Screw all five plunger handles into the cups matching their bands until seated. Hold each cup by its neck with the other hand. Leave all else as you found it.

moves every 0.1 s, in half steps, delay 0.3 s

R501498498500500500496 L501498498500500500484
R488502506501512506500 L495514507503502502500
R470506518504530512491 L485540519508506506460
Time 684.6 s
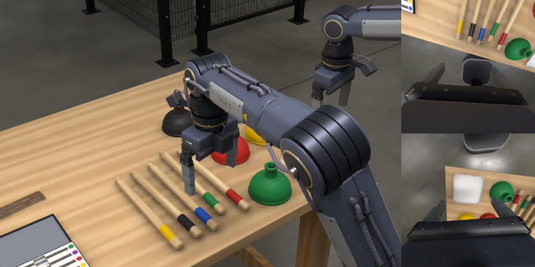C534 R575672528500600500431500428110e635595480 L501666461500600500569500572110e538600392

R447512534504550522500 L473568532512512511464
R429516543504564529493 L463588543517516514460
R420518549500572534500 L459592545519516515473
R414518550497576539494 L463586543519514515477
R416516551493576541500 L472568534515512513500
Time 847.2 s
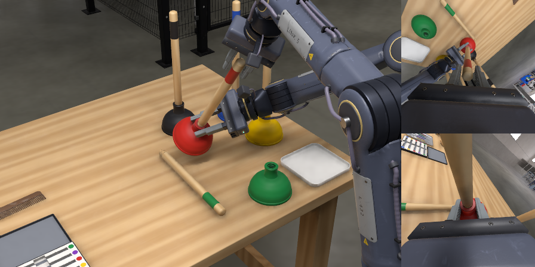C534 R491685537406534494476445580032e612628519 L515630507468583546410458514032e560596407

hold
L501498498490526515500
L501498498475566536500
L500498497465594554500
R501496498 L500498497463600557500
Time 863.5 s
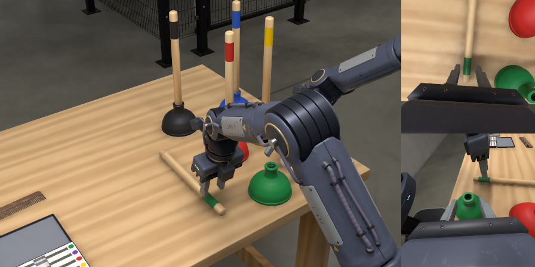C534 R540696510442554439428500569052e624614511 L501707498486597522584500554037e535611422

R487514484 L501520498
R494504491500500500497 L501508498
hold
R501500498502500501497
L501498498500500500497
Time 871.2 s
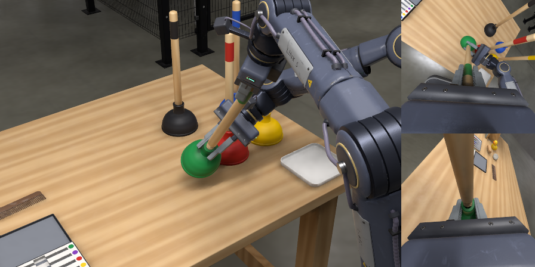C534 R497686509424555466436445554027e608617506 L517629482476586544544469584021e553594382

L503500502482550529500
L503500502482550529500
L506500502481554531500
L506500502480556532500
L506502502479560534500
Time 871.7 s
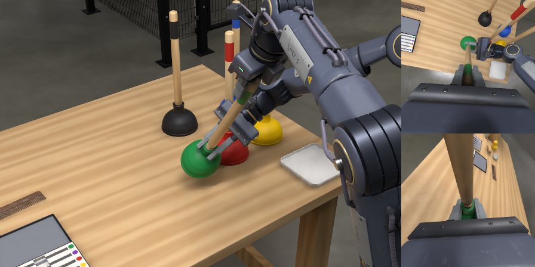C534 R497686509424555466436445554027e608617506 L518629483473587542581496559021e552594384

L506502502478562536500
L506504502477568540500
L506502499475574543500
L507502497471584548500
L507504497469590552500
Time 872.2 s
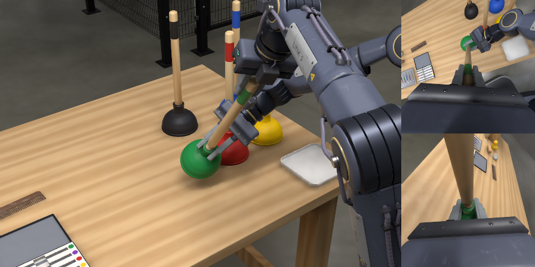C534 R497686509424555466436445554028e608617506 L519630484470586541595527513021e552594384

L505504496467594555500
L506502495466596556500
L503502492467594555500
L503502492467592555500
L500502493468590553500
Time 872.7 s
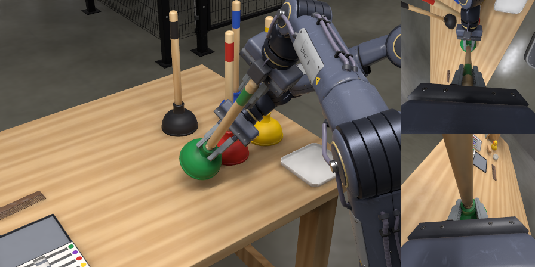C534 R497685509424555466436446554031e608617506 L520631483465583543554555437021e551595382

L500500493468590553500
L499500492469590552500
L499498492469590552500
L499494492468590553500
L501490491471582548500
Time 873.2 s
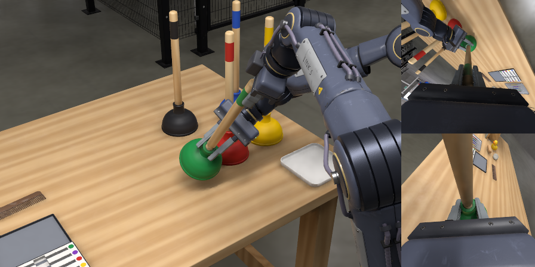C534 R497685509424555465436446554031e607617506 L520632482464580548464536414021e551595377

L500490493483554532500
R502502501
L504492498500504503500
hold
L501498498500500500500
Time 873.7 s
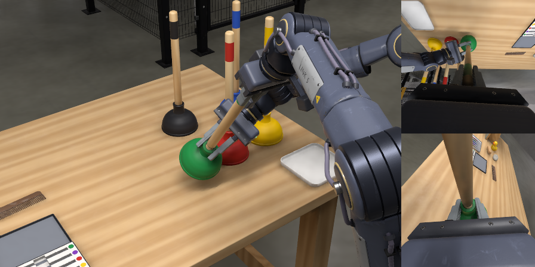C534 R497685509424555465436446554031e608617506 L520632480468579552413496452021e551596373

hold
hold
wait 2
L501498498
hold
hold
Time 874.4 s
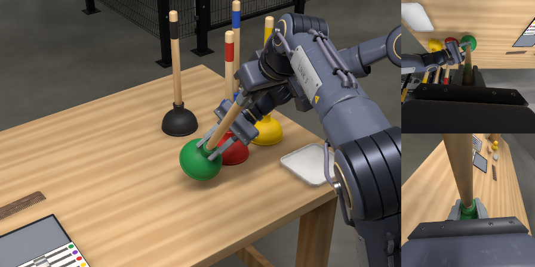C534 R497685509424556465436446554031e608617506 L519633481468580552412496452021e550596373

hold
R500498500502500501490 L504498498500500500511
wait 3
R502498497 L501498498
hold
L501498498502494497500
L504492498513460478500
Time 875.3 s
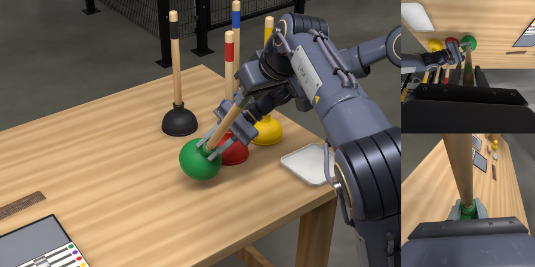C534 R497686509424556466436445554031e607617506 L520632480468580552412496452032e550596373

L505484496525422457500
L507484497532402444500
L507486497534402441500
L506488499535400439500
L506490499535404439500
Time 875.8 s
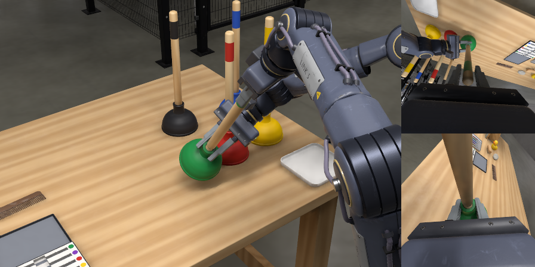C534 R497686509424555466436445554031e608617506 L520630480466580549436519425032e550595374

L504494501536404442500
L503496500537402443500
L501498498539400444500
L501498498539400444500
L501498498537400443500
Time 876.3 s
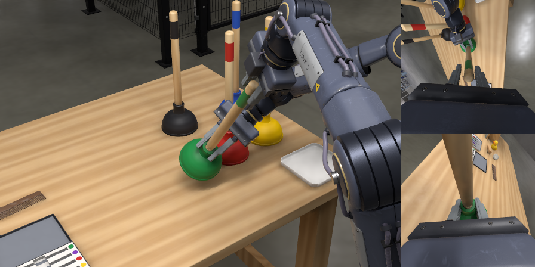C534 R497686509424555466436445554031e608617506 L521628480469583546542556429032e551595377

L503498500536400445500
L503500500537400443500
L504500498539398444500
L502498497539400444500
L502498497539400444500
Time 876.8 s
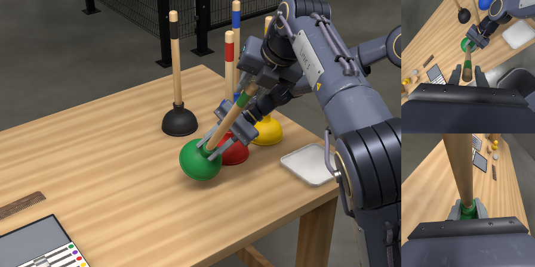C534 R497686509424555466436445554031e608617506 L521628480469583546595529512032e552595377

L501498498540398443500
L501500498537400443500
L503498500536402445500
L501498498538402446500
L503498500538402446500
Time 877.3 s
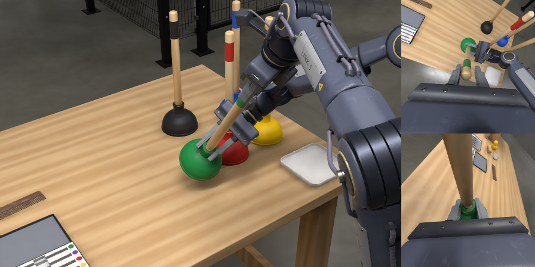C534 R497686509424555466436445554031e608617506 L521628480468583546547471584032e552595377

L501500498539400444500
L501500498539400444500
L501498498539402444500
L503498500539402444500
L503498500535406449468
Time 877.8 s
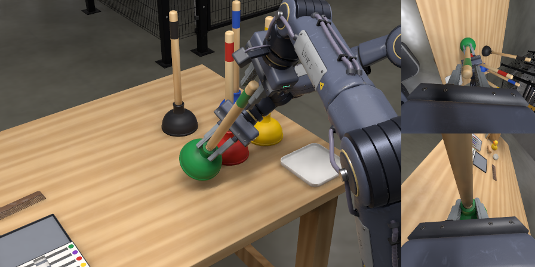C534 R497686509424555466436445554031e608617506 L521628480468583546458444572032e553594377

L504498498521440466500
L502498497509476487500
hold
hold
hold
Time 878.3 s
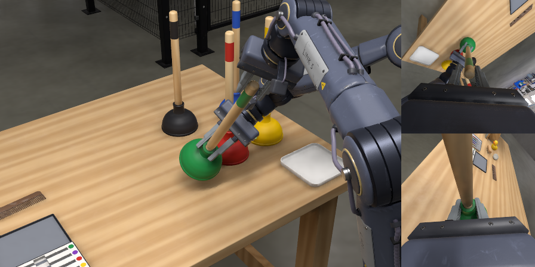C534 R497686509424555466436445554031e608617506 L521628480469583546408461508032e554594378

L501498498498508503500
L501498498484542523500
L503500500469578544500
L503500500464598555500
L501500498462604559500
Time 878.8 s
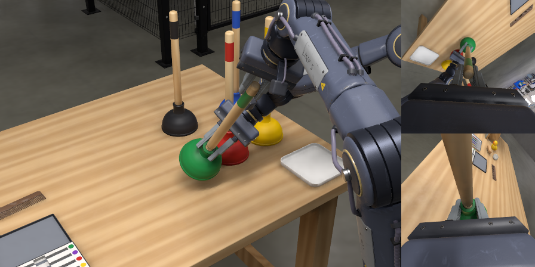C534 R497685509424555466436445554031e608617506 L521628480469583546412456519021e554594377

L501498498462602559500
L500498500460602557500
L500500500460604557500
L500500500462602559500
L501500498462602559500
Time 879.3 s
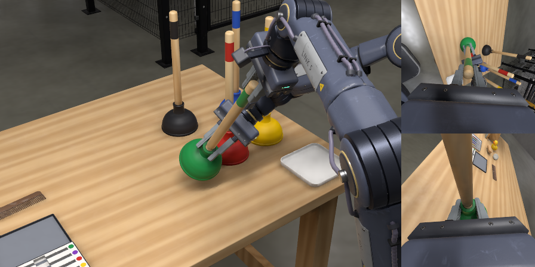C534 R497685509424555465436446554031e607617506 L521628480469583547481446582021e553595377

L501498498462602559500
L501498498462602559500
L500500500460604560500
L500500500460604560500
L500500500462602559500
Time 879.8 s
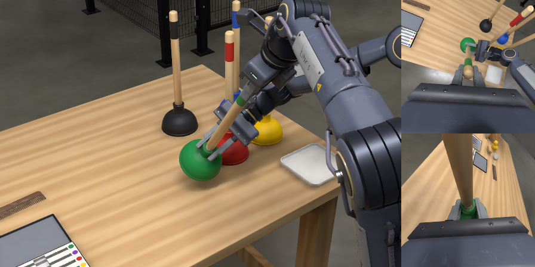C534 R497686509424555465435446554031e607617506 L521629480469583546574491566021e552595377

L501498498462602559500
L503498500460604560500
L503500500460604560500
L500500500462602559500
L500500500462602559500
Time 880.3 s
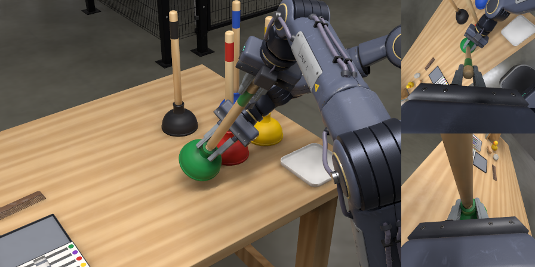C534 R497685509424555465436446554031e607617506 L520629480469583546586545476021e551595377

L501498498460604560500
L501500498462602559500
L501500498462602559500e504498501
L501500498462604559500
L503500500462604559500
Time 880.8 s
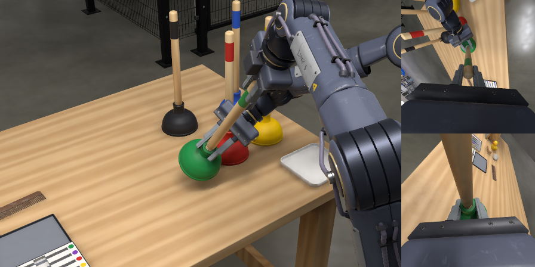C534 R497686509424555466436445554031e608617506 L520629481469583546502549413021e550595377

L501500498462604559500
L501498498464598555500
L501498498478560536500
L503498500490524515500
hold
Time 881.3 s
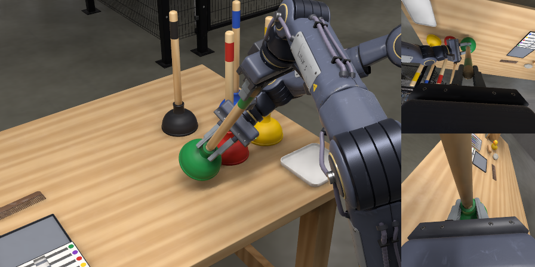C534 R497686509424556466436445554031e608617506 L520629481469583546412493453021e549595377

hold
L501500498502500501511
hold
L501498498
hold
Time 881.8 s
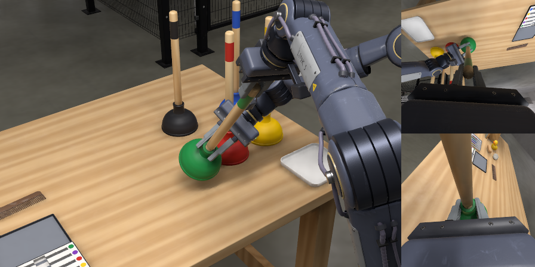C534 R497686509424556466436445554031e608617506 L520629481469583546408485464021e549595378

L501498498
hold
L501498498502492497500
L501498498516458477500
L503498500529422455500
L502498497537402443500
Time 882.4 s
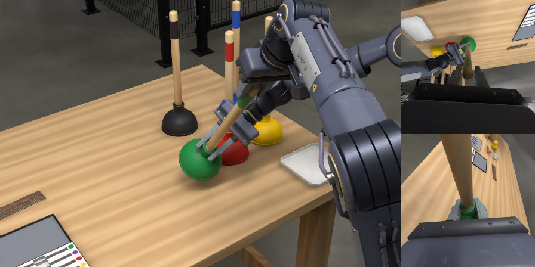C534 R497686509424555466436445554031e608617506 L520629481468583547408486463032e549595377

L504498498540396443500
L503500500539398444500
L503500500540396443500
L501498498538398441500
L501498498538396441500
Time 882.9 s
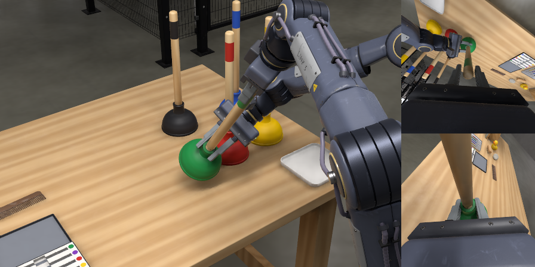C534 R497686509424555466436445554031e608617506 L520629481469583546451528417032e550595377

L501498498538396441500
L503500500540396443500
L501498498540396443500
L502498497540398443500
L501498498538396441500
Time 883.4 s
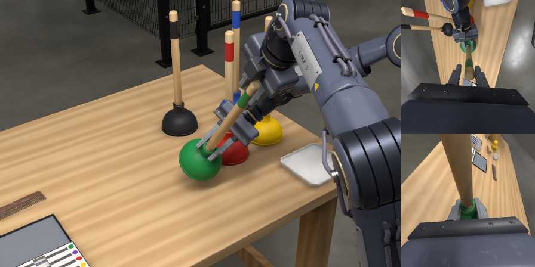C534 R497686509424555466436445554031e608617506 L520629481469583546551556434032e551595378

L503498500538398441500
L503500500538396441500
L502500497540398443500
L502498497540396443500
L501498498540396443500
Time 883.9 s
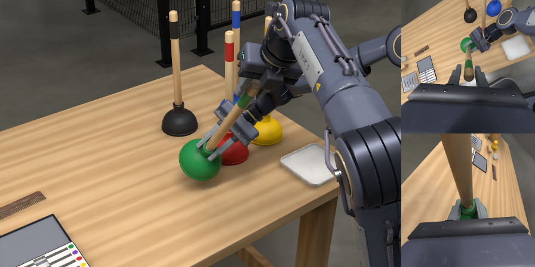C534 R497686509424555466436445554031e608617506 L520629481469583546594522525032e552595378

L503498500537398443500
L503500500538398441500
L503498500540398443500
L501498498540398443500
L501498498540398443500
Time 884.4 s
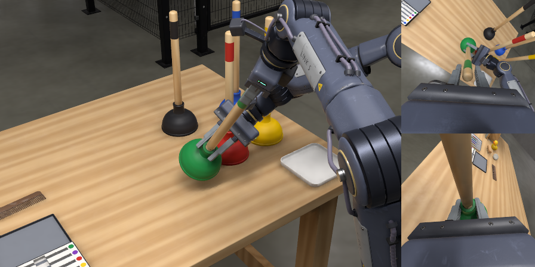C534 R497686509424555466436445554031e608617506 L520629481468583546532464587032e552594378

L501498498539398444500
L501500498538396441500
L503498500538404446468
L503498500524438466500
L502498497509474487500
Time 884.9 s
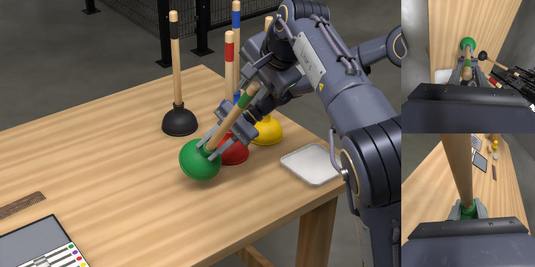C534 R497686509424555466436445554031e608617506 L520629481468583546435446553032e553594378

hold
hold
hold
L501498498498508503500
L503498500484542523500
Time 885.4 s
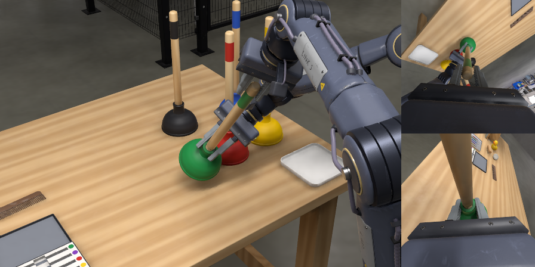C534 R497686509424556466436446554031e607617506 L520629481468583546408461507021e554594378

L503500500472578544500
L502500501464598555500
R501498498502500501500 L500500500463600557500
L501498498462604559500
L501500498462604559500
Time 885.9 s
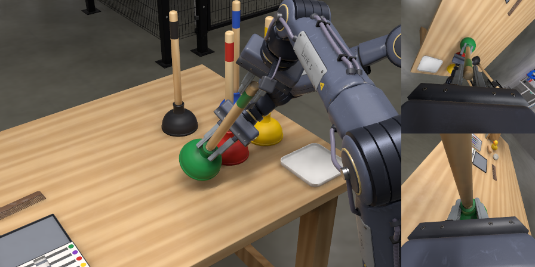C534 R497686509424555466436446554031e607617506 L520629481468583546421450536021e553594378

L501498498462602559500
L500498500460604560500
L500498500460600557500
L500500500462602559500
L501500498462604559500
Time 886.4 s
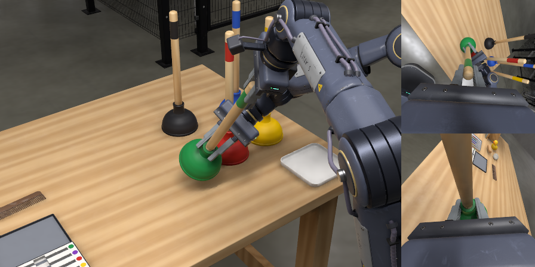C534 R497686509424555466436446554031e607617506 L520629481469583547513455588021e552595377

L501500498462602559500
L503498500460604560500
L500500500462602559500
L500500500462600559500
L500498500462602559500
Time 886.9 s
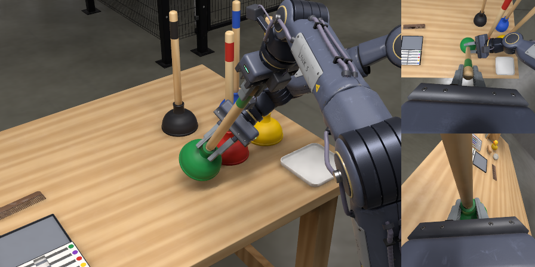C534 R497686509424555465436446554031e607617506 L520630481469583547590510543021e551595377

L501498498460602560500
L501500498460604560500
L501500498460604560500
L500500500462602559500
L500498500462602559500
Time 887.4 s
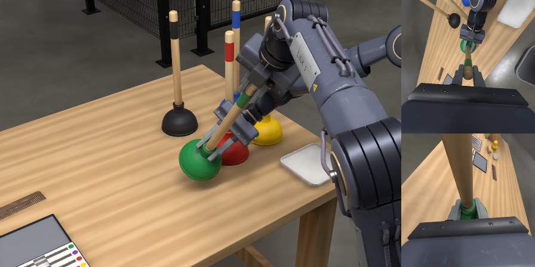C534 R497686509424555465436446554031e607617506 L520630481469583546560555442021e550595378

L501500498462604559500
L501500498462602559500
L501500498462602559500e503500502
L500498500462602559500
R503496500 L501498498464596555500
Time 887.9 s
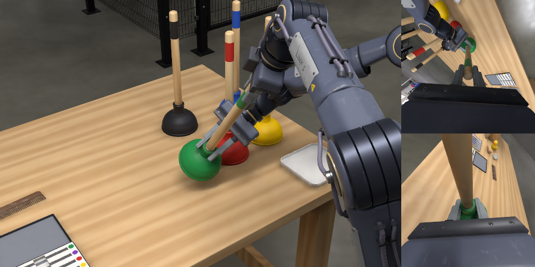C534 R497686509424555466436445554031e608617506 L520630481469583546470538412021e549595378

L501498498478562536500
L501500498491526516500
hold
hold
L501498498500498500511
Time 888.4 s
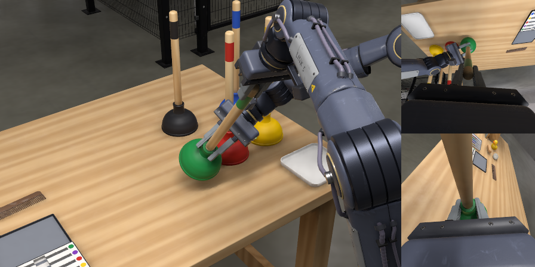C534 R497686509424556466436445554031e608617506 L520630481469583546409487462021e549596378

hold
hold
hold
hold
hold
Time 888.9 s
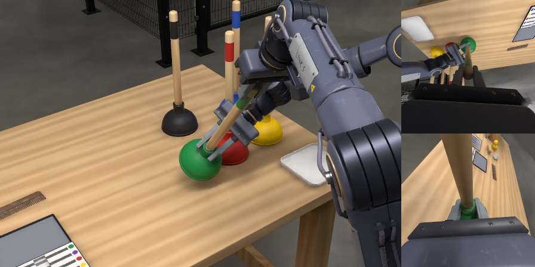C534 R497686509424556466436445554031e608617506 L520630481469583546408486463021e549596378

L503498500502494497500
L503498500515460479500
L503500500530422457500
L501500498539400444500
L501498498540396443500
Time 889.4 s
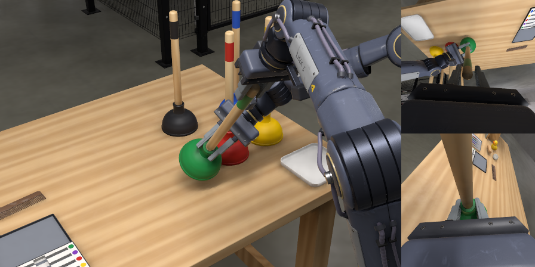C534 R497685509424555466436445554031e608617506 L520630481469583546410489459032e549596378

L501498498539398444500
L503498500540396443500
L501498498540398443500
L501498498538398441500
L501500498538398441500
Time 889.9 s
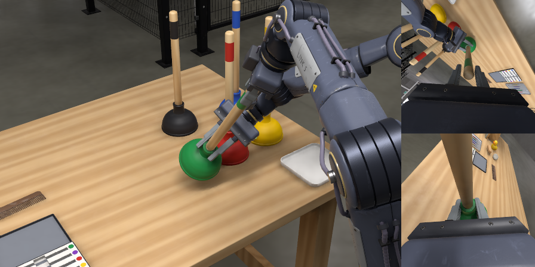C534 R497685509424555466436445554031e608617506 L520630481468583546481542411032e550595378

L503500500540398443500
L504498498540396443500
L502498497538394441500
L501498498538396441500
L501498498540398443500
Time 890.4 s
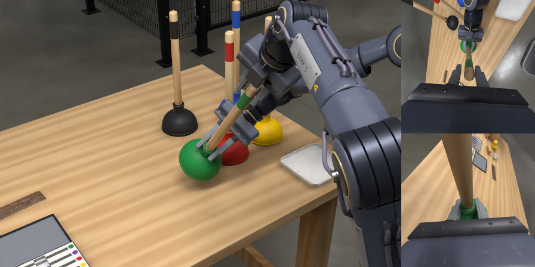C534 R497685509424555466436445554031e608617506 L520630481468583547574552458032e551595378

L503498500541396441500
L501498498540396443500
L503498500537398443500
L503500500538396441500
L503500500541396441500
